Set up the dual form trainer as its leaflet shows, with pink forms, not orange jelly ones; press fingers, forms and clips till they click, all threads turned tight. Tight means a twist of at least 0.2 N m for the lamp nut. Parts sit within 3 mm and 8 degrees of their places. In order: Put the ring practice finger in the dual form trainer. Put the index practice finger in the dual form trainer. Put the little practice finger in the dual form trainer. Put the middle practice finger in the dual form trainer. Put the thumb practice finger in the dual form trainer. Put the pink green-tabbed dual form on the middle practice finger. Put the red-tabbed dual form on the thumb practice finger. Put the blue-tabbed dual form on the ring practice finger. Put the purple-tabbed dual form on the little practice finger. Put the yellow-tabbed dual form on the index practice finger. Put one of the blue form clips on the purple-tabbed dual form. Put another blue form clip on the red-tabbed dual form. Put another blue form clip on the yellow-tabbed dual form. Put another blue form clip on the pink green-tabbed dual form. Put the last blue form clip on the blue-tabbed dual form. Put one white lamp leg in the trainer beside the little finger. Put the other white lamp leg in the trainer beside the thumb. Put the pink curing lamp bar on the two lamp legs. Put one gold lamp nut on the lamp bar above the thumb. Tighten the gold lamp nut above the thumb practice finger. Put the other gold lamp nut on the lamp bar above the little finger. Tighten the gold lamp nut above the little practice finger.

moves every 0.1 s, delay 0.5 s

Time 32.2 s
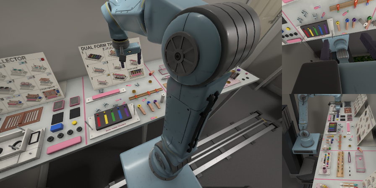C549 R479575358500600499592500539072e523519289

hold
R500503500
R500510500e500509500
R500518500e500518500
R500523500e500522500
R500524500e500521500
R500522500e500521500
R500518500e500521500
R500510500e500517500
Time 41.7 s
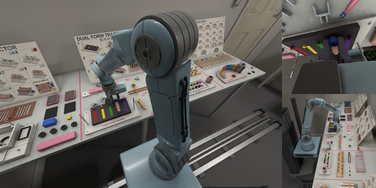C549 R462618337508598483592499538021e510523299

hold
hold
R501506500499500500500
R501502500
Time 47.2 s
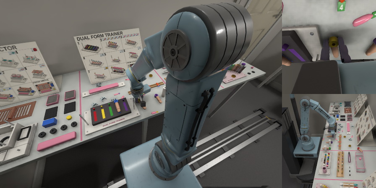C549 R494627344501600499585500553021e523519292

R499474499
R496463499500501500500
R491450497
R484444496500501500500
R473446492500502500500
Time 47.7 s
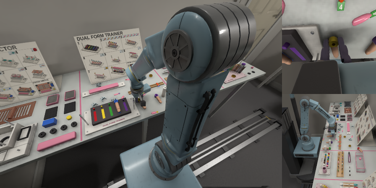C549 R494625344501600499585500553021e523519291

R463453489499504500500
R452466486499505500500
R444481484500505500500
R440501483500505500500
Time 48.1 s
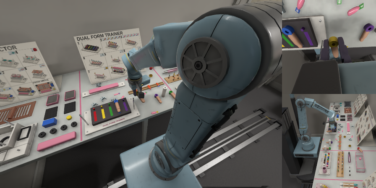C549 R491606344501600500586500552021e527518281

R443517483500505500500
R449532485499505501500
R457543487499504501500
R472546492
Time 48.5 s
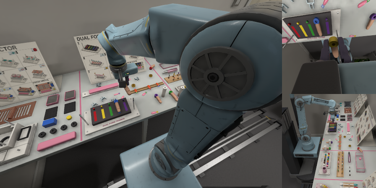C549 R474588338501600500589499546021e527518278

R484541495500501501500
R493530498
R497519500
R500509500
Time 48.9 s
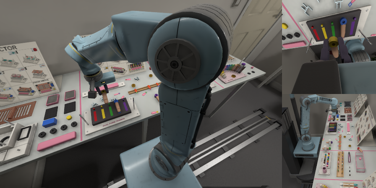C549 R450597331501600499592499540021e517519288

hold
hold
hold
hold
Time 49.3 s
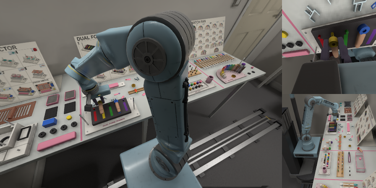C549 R444613329501600499592500539021e508522295

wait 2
R500504500500500499500
R499507500
R499507500
R500505500
R500504500
R500504500
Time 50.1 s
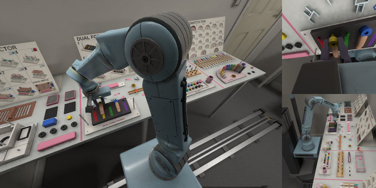C549 R444614329501600499592500539021e508523296

hold
hold
hold
R500503500
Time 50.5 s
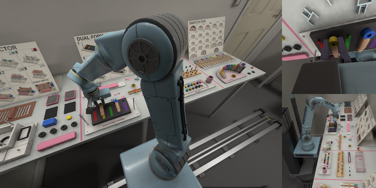C549 R444617329501600499592499539021e506523297

R500506500
R500508500
R500508500500500501500
R500511500
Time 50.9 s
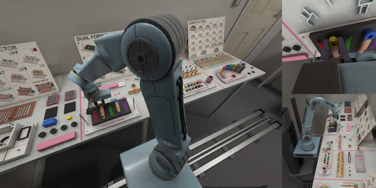C549 R444618329501600499592499539021e506523298

R500514500
R500514501499500501500
hold
hold
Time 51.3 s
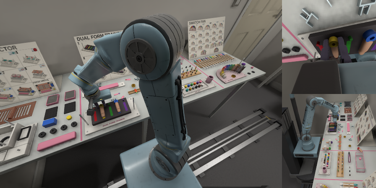C549 R444619329501600499592499539021e505524298

hold
R500506500500500500500
R500502500
R500500500
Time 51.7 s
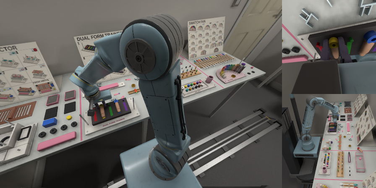C549 R444620329500600500592500538021e505524299

R500498500500500499500
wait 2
R500498500500500499510
R500498500500500499506
hold
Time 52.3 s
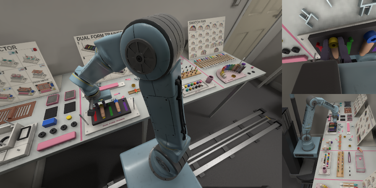C549 R444620329501600500592500538021e505524298

hold
R500499500
R500494500
R500489500
R503483502499500500503
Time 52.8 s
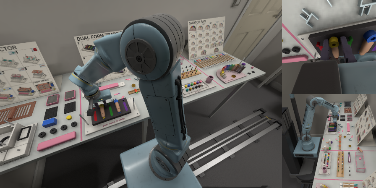C549 R444620329501600500592499538027e505524298

R510480505498500500503
R525481511495500498500
R538486518492499497500
R549491524490499496500
R557495525490499495500
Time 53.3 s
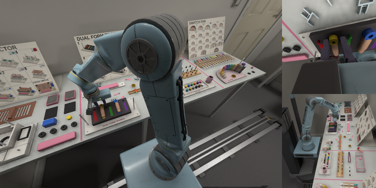C549 R444617329502600500592499538027e506523297

R559499526489499495500
R559501526488499495500
R560503526489500495500
R561505526489500494500
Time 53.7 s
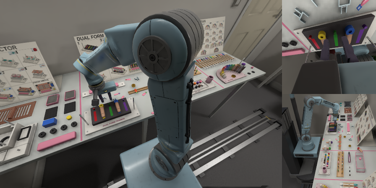C549 R454609334504600492592500539030e512521295

R560507524489499494500
R558510522489499495500
R551512517491499496500
R541514512493499496500
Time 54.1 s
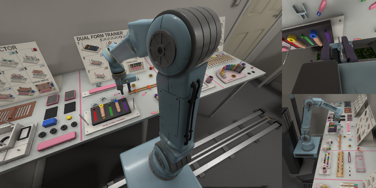C549 R479608345510597476592500540030e518521299

R526513505496499497500
R513511501498500498500
R505506499499500499500
hold
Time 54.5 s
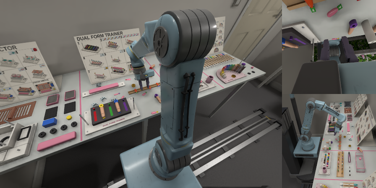C549 R505611356517590460591500541030e521524309

hold
R500500500
hold
hold
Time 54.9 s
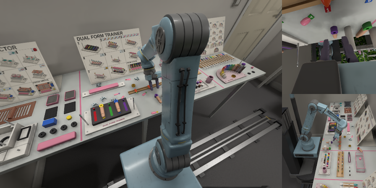C549 R518616359521586454591500541030e522526315

hold
R501505498
R503510495
R505516492
R505519490
R504516492
R503510495
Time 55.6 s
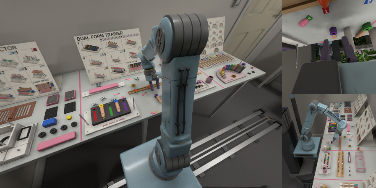C549 R518617358521586454591500541030e523526316

hold
R501501500
R500500500500500500484
hold
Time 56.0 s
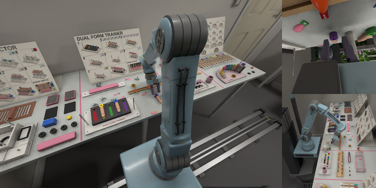C549 R520623355521586453591500541030e523527317

hold
hold
hold
hold
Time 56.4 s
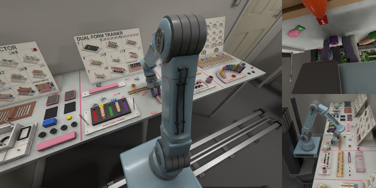C549 R521626354521586453591500541030e523527317

R500500500500500500490
hold
hold
hold
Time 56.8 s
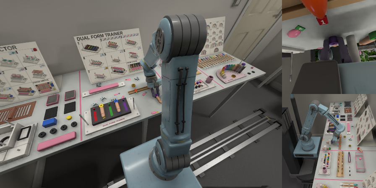C549 R521626354521586453591500541021e523527317

hold
R500495500
R499489500
R496479499
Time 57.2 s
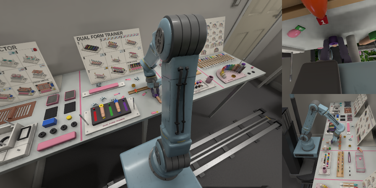C549 R521626354521586453591500541021e523527317

R490470497
R480462494
R470459492500501500500
R461461489
R455464487
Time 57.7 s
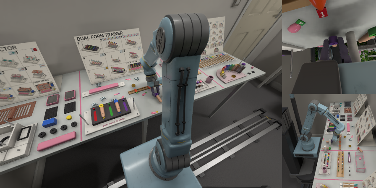C549 R520622354521586453591500541021e523526316

R451471487500501500500
R449478486
R449490485499501501500
R453503486499501501500
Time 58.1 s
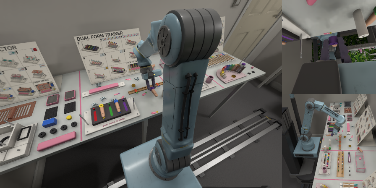C549 R510606351521586454591499540021e522523307

R461518490
R471530492500501500500
R483535495
R491533498
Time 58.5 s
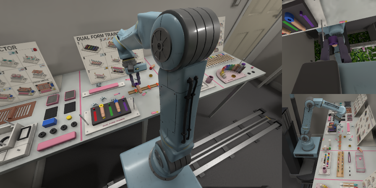C549 R488594345521586454592499540021e519522302

R496525500
R499516500
R500507500
hold
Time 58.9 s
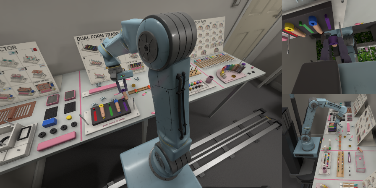C549 R473603340520586453592499539021e512524306

hold
hold
hold
hold
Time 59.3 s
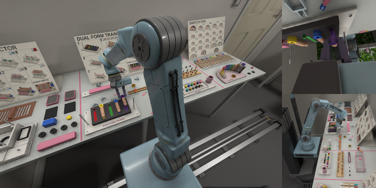C549 R472613340520586453592499538021e509527311

hold
R500503500500501500500
R500506500500502500500
R500507500
R500506500
R500504500
R500504500
hold
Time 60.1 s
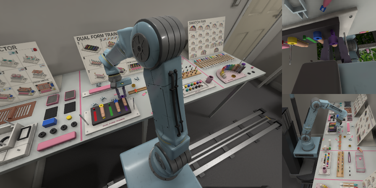C549 R472613340520586453593499538021e509527311

hold
hold
R500502500
R500505500
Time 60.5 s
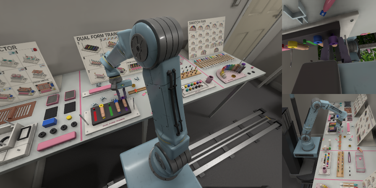C549 R472616340519586453593499537021e508527312

R500508500
R501508499500500501500
R501509498
R501511498501500502500
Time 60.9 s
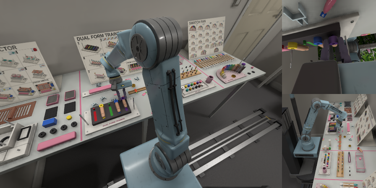C549 R472617340519586453593499537021e508528312

R501512498
hold
R501510498
hold
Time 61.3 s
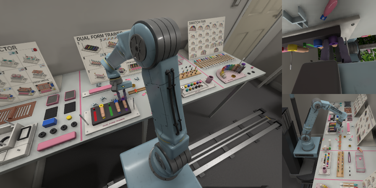C549 R472618340519586453593500537021e507528313

hold
R500505499499500500500
R500501499
R500499500499500499500
R500497500
hold
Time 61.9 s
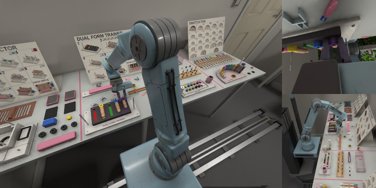C549 R472619340518587454593500536021e507528313

hold
R500497500500500500510
R500497500500500500506
hold
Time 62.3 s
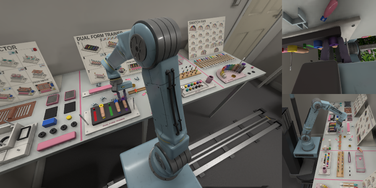C549 R472619340519586453593500536021e507528313

hold
R500500501
R499495502
R498489503500500499508
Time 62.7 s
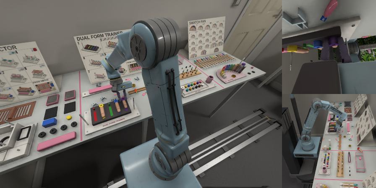C549 R472619340518586453593500536024e507528313

R502481504501500500500
R510474507502499501500
R525469510505499502500
R537468513508499503500
R548469514509499504500
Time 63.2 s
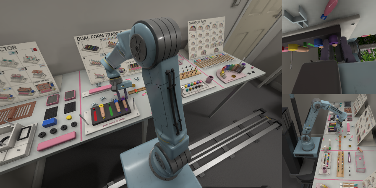C549 R471617340519586453593500536027e508528313

R554472515510499504500
R557476514511499504500
R559479514511499504500
R560486515511499505500
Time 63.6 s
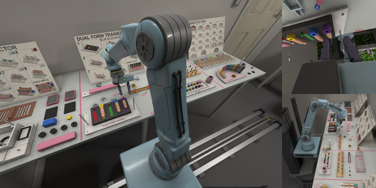C549 R476607344518588456593499537035e513525308

R562493515512499505500
R560505514512499504500
R556517514511499504500
R548532512509499504500
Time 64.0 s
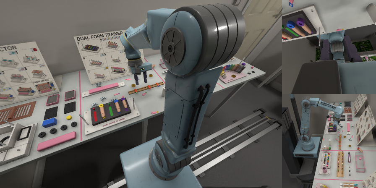C549 R499594350512595471592500538035e524520293

R537544509507499503500
R522546505505499501500
R511542503503500500500
R504532502
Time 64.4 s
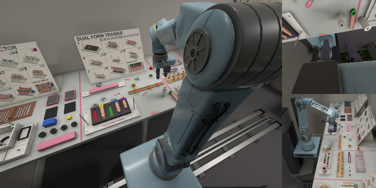C549 R526591357505599487592500540035e530518284

R501520501
R500509499
hold
hold
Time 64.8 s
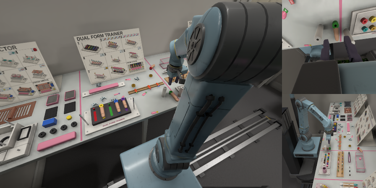C549 R543607360500600498591500541035e532519289

hold
hold
hold
hold
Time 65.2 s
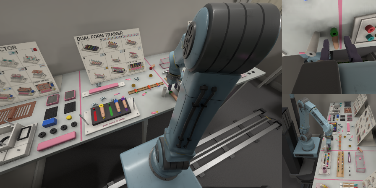C549 R544617360501600499591500541035e532519294

R500505501
R501510501
R501517501
R502520501
R502517501
R501511500
R500505500
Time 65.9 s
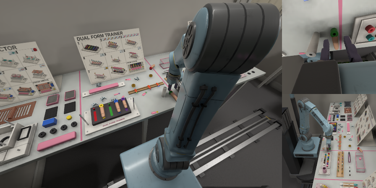C549 R544618361501600499591500541035e532520295

hold
hold
R500500500500500501479
hold
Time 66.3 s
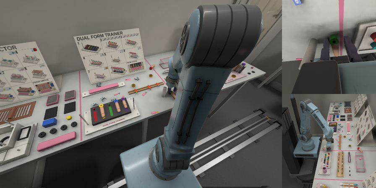C549 R544625361501600499591500541035e532521300

hold
hold
hold
hold
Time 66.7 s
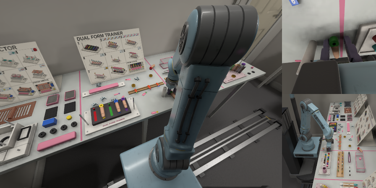C549 R544627361501600499591500541035e532521301

hold
R500500500500500500490
hold
hold
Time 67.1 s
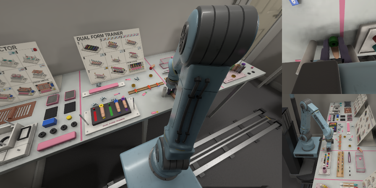C549 R544627361500600499591501541021e532521301

hold
hold
R500494501
R499487501
R497476503
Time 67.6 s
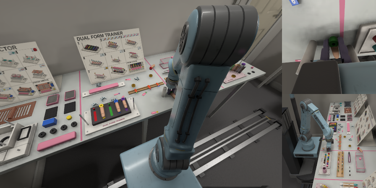C549 R544627361500600499591501541021e532521301

R494466506
R489455508
R482449507
R472448503
R463452499500500500500
